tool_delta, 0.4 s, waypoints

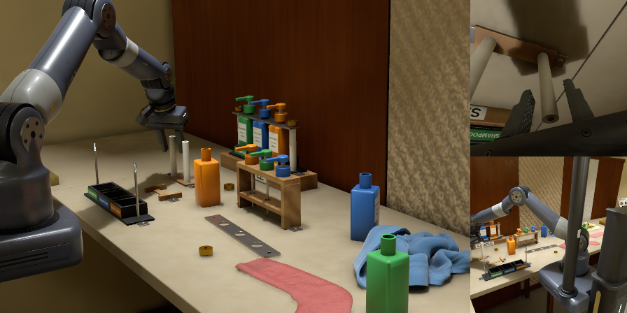R -182 464 1996, 13 93 33, -93 0 36, 40. Base. Camera 549, -1 24 97, 100 3 0

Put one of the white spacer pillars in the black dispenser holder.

R500500500500500500460 B500500500
